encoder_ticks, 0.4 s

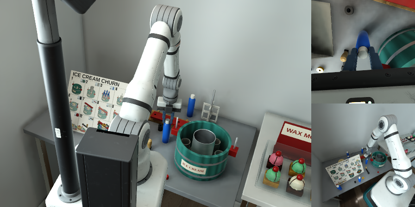R joints 10 43 117 0 20 -15, 513 -78 878, -1 0 -100, 9 -100 0, 25. Torso joints 599. Base. Camera -675 -181 1852, 80 11 -59, 18 -98 6
2159,2536,3384,2047,2276,1881,25,599,0,0,2048

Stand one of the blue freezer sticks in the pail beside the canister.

2159,2514,3389,2048,2291,1881,16,599,0,0,2048
